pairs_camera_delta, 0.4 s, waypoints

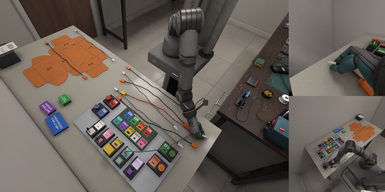R 277 193 722, 62 64 44, -33 73 -60, 0, tips 16 29 105, 14 45 105, 6 37 54. Base. Camera 696, 5 -57 -82

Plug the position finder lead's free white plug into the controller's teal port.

position x=-22 y=-23 z=-30 rotation rx=+8.5 ry=-4.2 rz=+4.1 thumb thumb_x=-2 thumb_y=+9 thumb_z=-3 index index_x=+1 index_y=-9 index_z=-3 middle middle_x=+0 middle_y=+1 middle_z=-2 | base forward=+1 left=+0 turn_left=+0.0
